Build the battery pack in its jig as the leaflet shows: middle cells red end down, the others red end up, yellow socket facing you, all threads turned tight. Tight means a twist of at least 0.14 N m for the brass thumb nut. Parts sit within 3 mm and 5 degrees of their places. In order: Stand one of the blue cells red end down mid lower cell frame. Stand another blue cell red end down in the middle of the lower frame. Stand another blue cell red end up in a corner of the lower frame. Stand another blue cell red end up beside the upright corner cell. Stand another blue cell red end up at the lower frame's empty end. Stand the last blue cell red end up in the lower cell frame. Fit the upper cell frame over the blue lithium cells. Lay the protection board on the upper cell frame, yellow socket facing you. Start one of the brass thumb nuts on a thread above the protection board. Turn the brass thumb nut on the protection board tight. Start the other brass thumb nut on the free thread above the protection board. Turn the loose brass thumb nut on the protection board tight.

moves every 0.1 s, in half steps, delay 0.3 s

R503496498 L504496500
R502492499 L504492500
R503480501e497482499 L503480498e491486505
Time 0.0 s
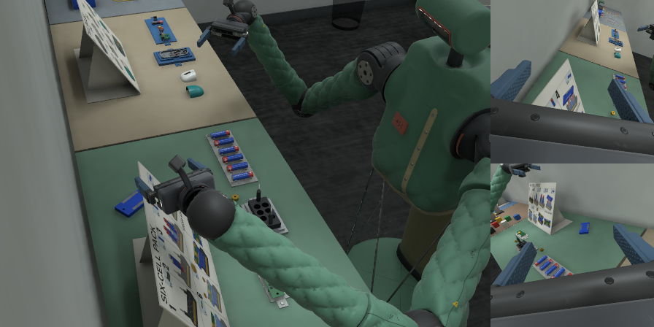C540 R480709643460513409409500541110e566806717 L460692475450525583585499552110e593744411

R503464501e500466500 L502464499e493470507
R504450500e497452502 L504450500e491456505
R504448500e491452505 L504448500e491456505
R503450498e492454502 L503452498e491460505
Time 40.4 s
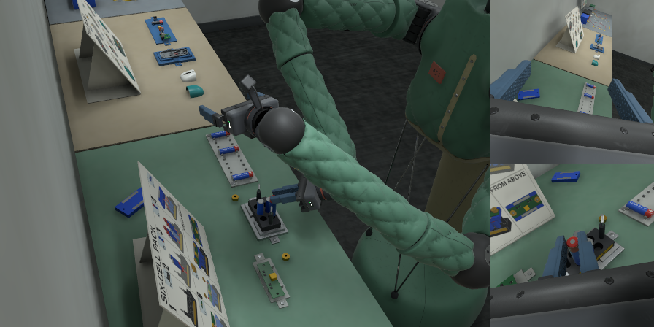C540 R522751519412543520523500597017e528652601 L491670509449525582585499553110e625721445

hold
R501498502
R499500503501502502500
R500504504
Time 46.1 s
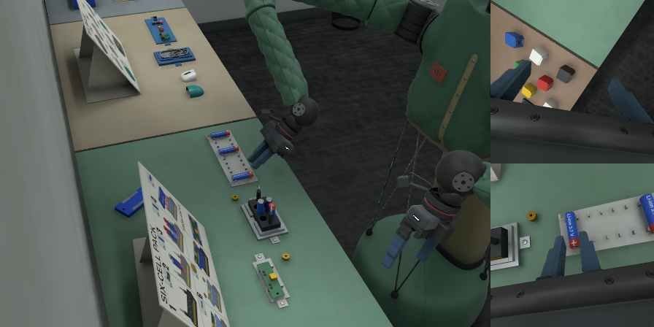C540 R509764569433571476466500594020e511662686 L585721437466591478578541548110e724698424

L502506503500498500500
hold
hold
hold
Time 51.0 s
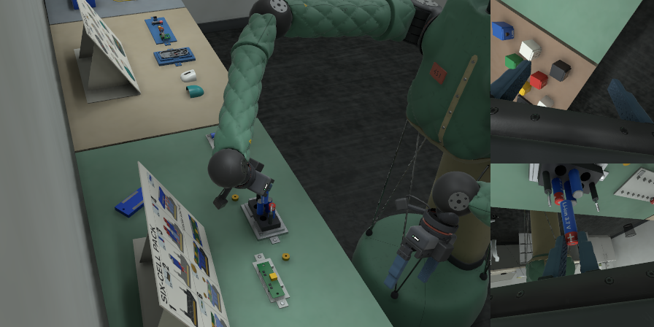C540 R517740517543571556421500561017e521664607 L587732435468591473577542547110e727699425

R501518502
R502506503
hold
hold
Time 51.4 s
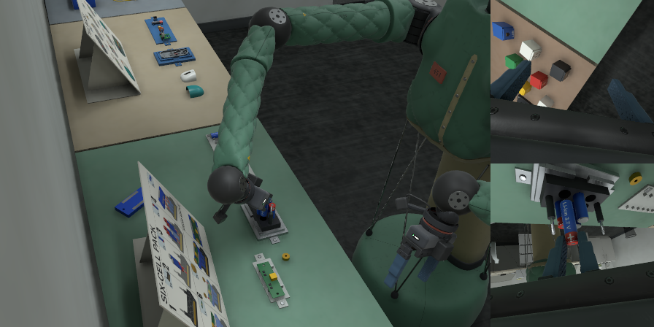C540 R517751517543571556421500561017e521671605 L587732435468591473577542547110e727699425

hold
R499498503
R499502503
R500504504
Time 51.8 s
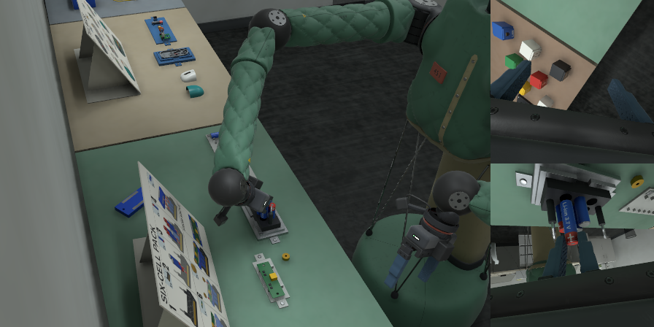C540 R517752517543571556421500561017e521671605 L587732435468591473577542547110e727699425

R500504504
R500504504
R502504503
R501504502
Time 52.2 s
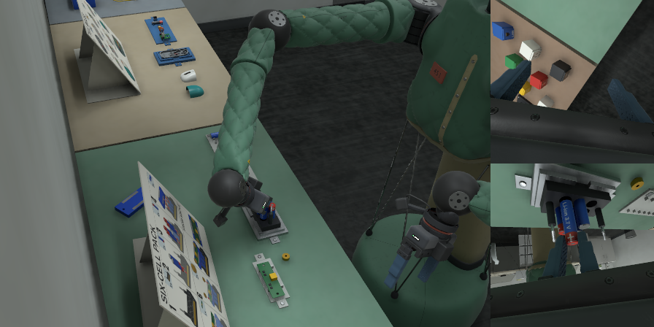C540 R516753517543571556421500561017e521672605 L587732435468591473577542547110e727699425

R501504502
R502508503
R500508504
R500508504
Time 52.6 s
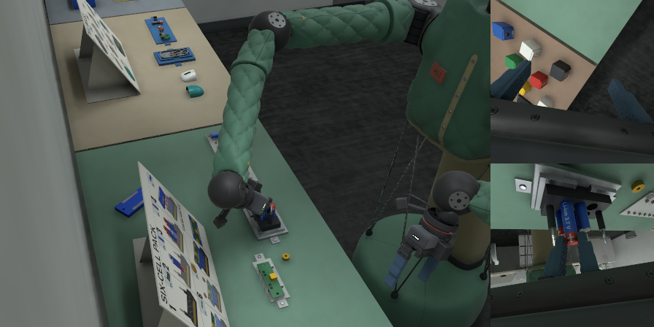C540 R516755517543571556421500561017e521673604 L587732435468591473577542547110e727699425

R501508502
R501506502
R502502503
hold
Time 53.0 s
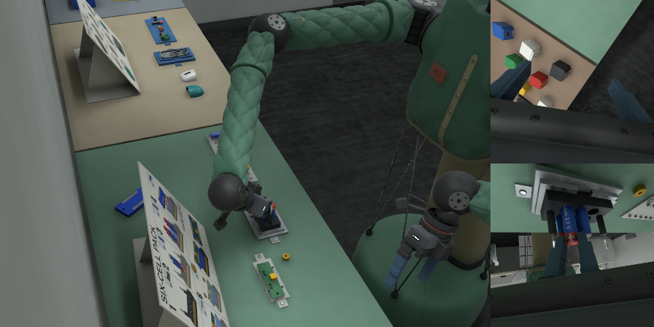C540 R516757517543571556421500561017e521674604 L587732435468591473577542547110e727699425

hold
hold
R501498502500500500510
R501498502500500500503
hold
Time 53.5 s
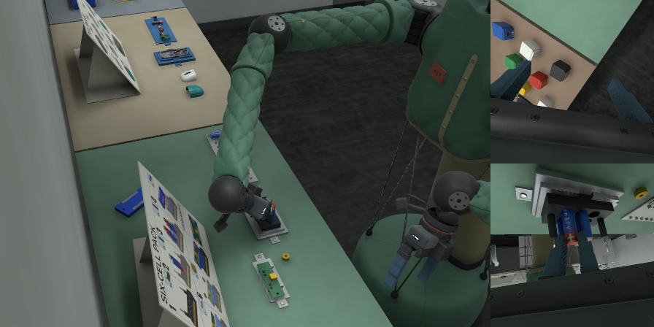C540 R516758517543571556421500561017e521675604 L587732435468591473577542547110e727699425

hold
hold
R500496504
hold
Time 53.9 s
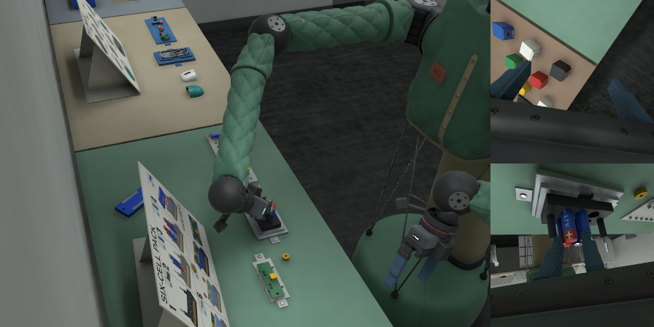C540 R516758517543571556420500561020e521675604 L587732435468591473577542547110e727699425

hold
hold
R501484502
R500468504
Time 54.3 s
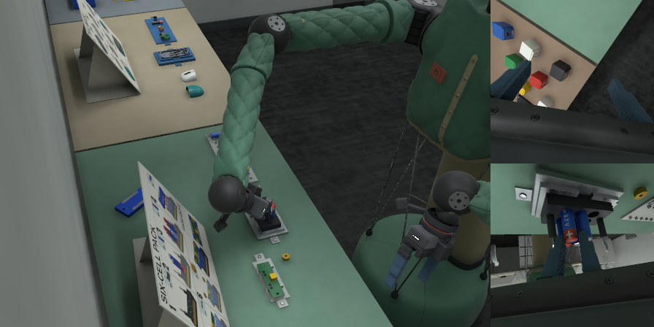C540 R516758517543571556421500561020e521675604 L587732435468591473577542547110e727699425

R498456513495502508500
R496454528490504518500
R487460559482508536500e484422573
R478474591475512551500e481402610
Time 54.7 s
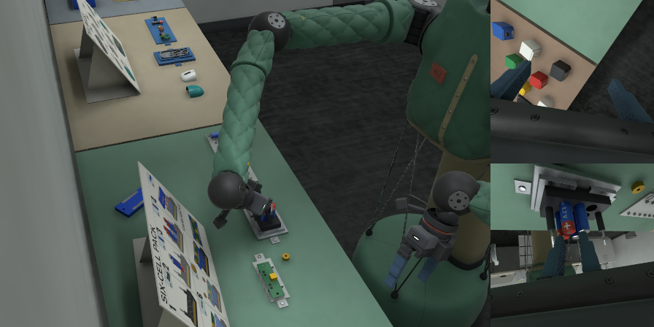C540 R516754518542572556421499561020e521673605 L587732435468591473577542547110e727699425

R474482607471512553500e482410633
R474488612470512551500
R473492613469514549500
R474496614468514548500
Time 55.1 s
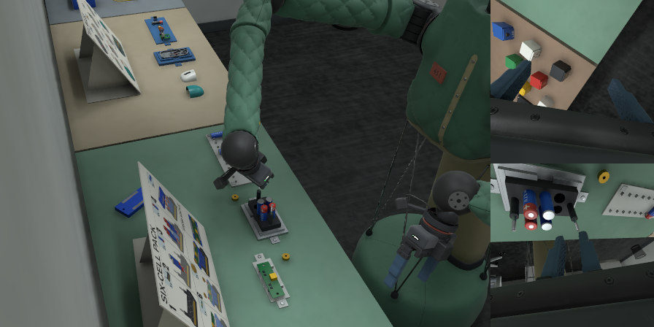C540 R513747533521589541427486567020e517654624 L587731436467591473577542547110e727699425

R474498612469514545500
R474498614466514544500e516468633
R474504614465514542500e516486633
R474512612464512541500e513512633
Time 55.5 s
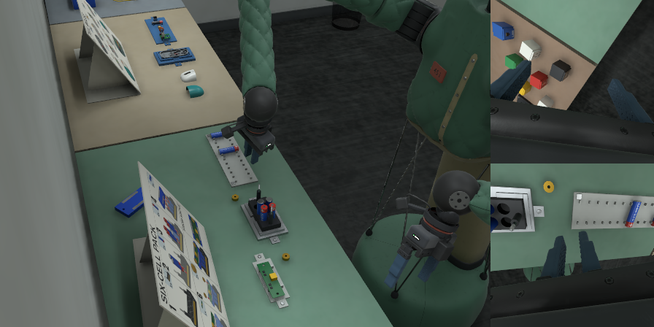C540 R507747557488597519442478578020e516638657 L587732436467591473577542547110e727699425

R475522604465512538500e510538628
R477532596465510538500e504568626
R482538579465510535500e497610621
R487540559468508529500e496638608
